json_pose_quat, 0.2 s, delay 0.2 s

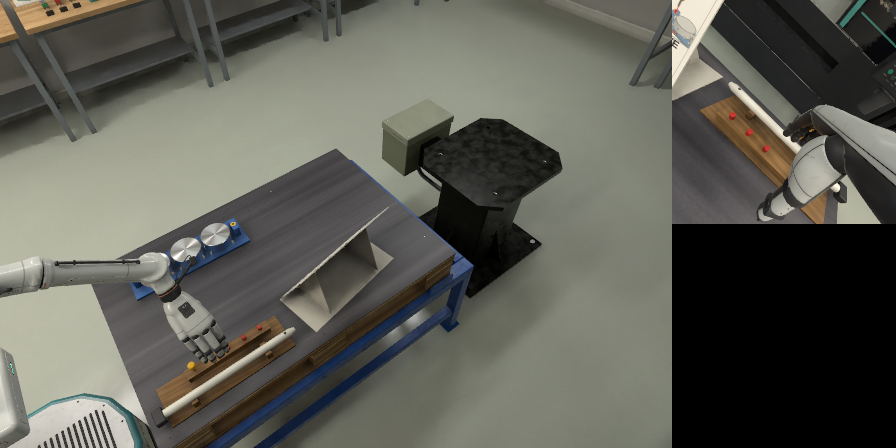R 717 -141 265, -2 0 -100, 20 -98 0, 130, tips 21 -9 177, 30 142 178, 6 142 178, -18 143 173, -38 138 150. Base. Camera 724 -932 1543, 35 55 -76, 81 -58 -5
{"arm": {"position": [0.717, -0.141, 0.265], "rotation": [0.001, 0.995, 0.100, -0.011], "gripper": 0.130, "thumb": [0.021, -0.009, 0.177], "index": [0.030, 0.142, 0.178], "middle": [0.006, 0.142, 0.178], "ring": [-0.018, 0.143, 0.173], "little": [-0.038, 0.138, 0.150]}, "base": [0.000, 0.000, 0.000]}

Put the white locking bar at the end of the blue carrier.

{"arm": {"position": [0.710, -0.177, 0.266], "rotation": [0.001, 0.998, 0.068, -0.006], "gripper": 0.107, "thumb": [0.021, 0.002, 0.177], "index": [0.030, 0.128, 0.178], "middle": [0.006, 0.130, 0.178], "ring": [-0.018, 0.131, 0.173], "little": [-0.040, 0.124, 0.155]}}
